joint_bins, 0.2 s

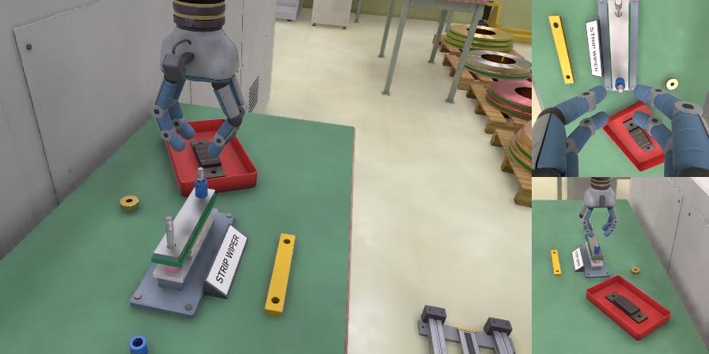R joints 34 24 104 1 52 -35, 744 -300 165, 1 0 -100, 100 -1 1, 31, tips 19 -23 146, 18 23 146, -18 23 146, -18 -24 147. Torso joints 340. Base. Camera 578 185 433, 13 -83 -54, -98 -19 6

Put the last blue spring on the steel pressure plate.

114 116 139 128 129 142 64 128 128 128 128 128 128 128 128 128 128 128 128 128 128 128 128
